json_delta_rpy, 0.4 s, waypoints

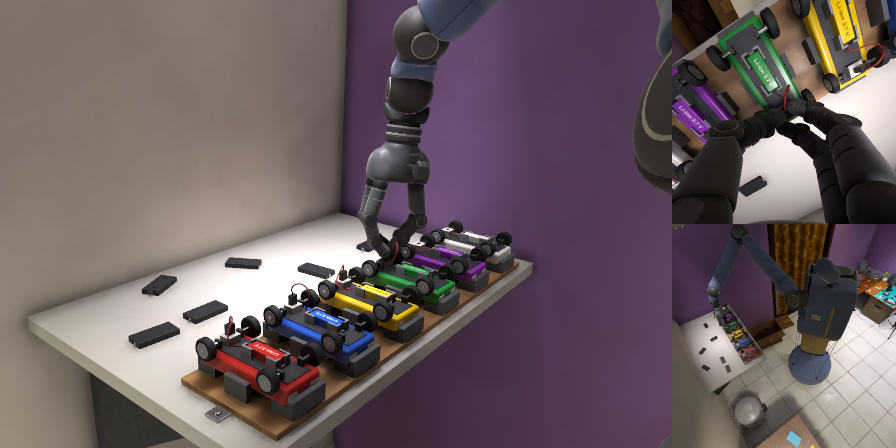R 228 -836 891, 8 11 -99, 96 27 11, 0, tips 0 -9 176, 15 14 179, -15 0 174. Base. Camera 356 109 1231, -4 -95 -31, -100 3 3

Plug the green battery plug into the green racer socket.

{"arm": {"position": {"x": 0.9, "y": -0.1, "z": -7.7}, "rotation": {"roll": -0.1, "pitch": 0.0, "yaw": 0.0}, "thumb": {"thumb_x": 0.0, "thumb_y": 28.7, "thumb_z": -15.9}, "index": {"index_x": 0.0, "index_y": -34.0, "index_z": -19.0}, "middle": {"middle_x": 0.0, "middle_y": -15.2, "middle_z": -8.5}}}
